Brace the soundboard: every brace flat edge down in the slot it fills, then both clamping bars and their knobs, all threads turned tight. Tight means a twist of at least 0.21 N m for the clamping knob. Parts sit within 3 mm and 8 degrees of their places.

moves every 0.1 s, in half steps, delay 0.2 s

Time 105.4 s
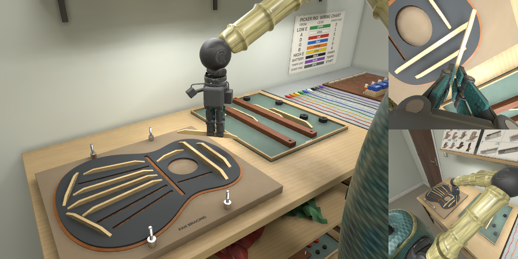C527 R513603450501600500522499597006e616488483

R403502453499470502500e409526479
R401500452501470503500e411528475
R400500454501470503500e412528474
R403502453499470502500e414530470
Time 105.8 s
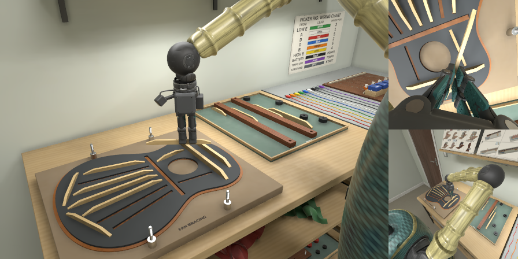C527 R491603440501600500500500600006e595492479

R403502453499470502500e415536468
R403504453501470503500e417538465
R402510455501470503500e417540460
R408518456499472502500e420544459
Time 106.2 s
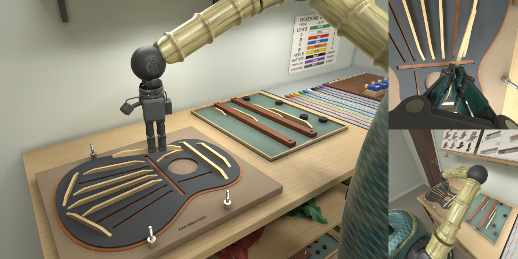C527 R467603428501600500474500597006e570502470

R429524467499480502500e437540469
R452528479501488503500e458530477
R476524490e476520490
R492516498
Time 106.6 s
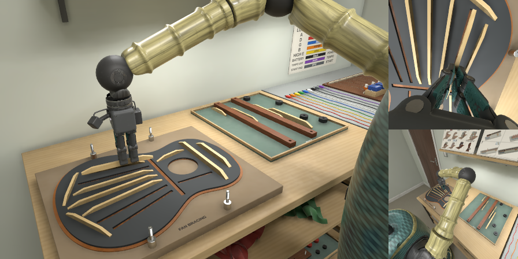C527 R451608420501600500459501591006e556510463

hold
hold
hold
R500500500
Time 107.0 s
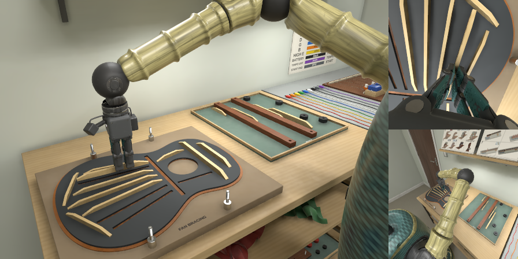C527 R450610420500600500459500591006e555511462

R500502500
R500508500
R500516500
R500514500
R500510500
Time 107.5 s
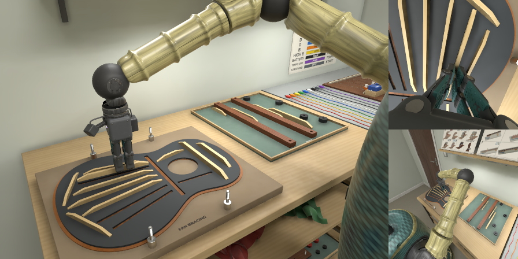C527 R450612420500600500459500591006e554512462

R500506500
R500506500
R500504500
hold
